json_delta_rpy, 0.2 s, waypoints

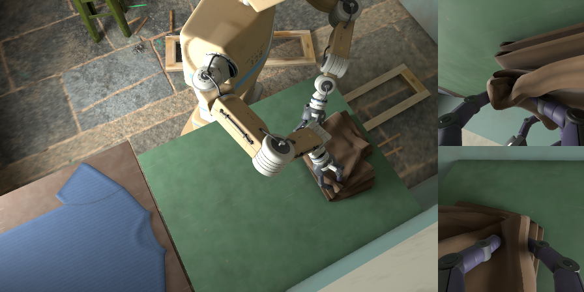R 558 -280 59, 68 -13 -72, -38 -90 -20, 24, tips 0 -22 146, 0 19 146. L 399 -186 65, 15 -73 -67, 87 42 -27, 45, tips 0 31 146, 0 -31 147. Base. Camera 263 -693 1159, -14 30 -94, 89 45 1

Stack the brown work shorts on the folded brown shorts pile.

{"right": {"position": {"x": -11.6, "y": -15.4, "z": 7.1}, "rotation": {"roll": -0.6, "pitch": 0.3, "yaw": -0.3}, "thumb": {"thumb_x": 0.0, "thumb_y": 0.5, "thumb_z": -0.5}, "index": {"index_x": 0.0, "index_y": 0.1, "index_z": 0.4}}, "left": {"position": {"x": -8.9, "y": -8.9, "z": 7.9}, "rotation": {"roll": 0.3, "pitch": -0.6, "yaw": 0.4}, "grip": 0.38, "thumb": {"thumb_x": 0.0, "thumb_y": 1.8, "thumb_z": -0.1}, "index": {"index_x": 0.0, "index_y": -0.2, "index_z": -0.1}}, "base": {"forward": 0.1, "left": 0.2, "turn_left": 0.0}}
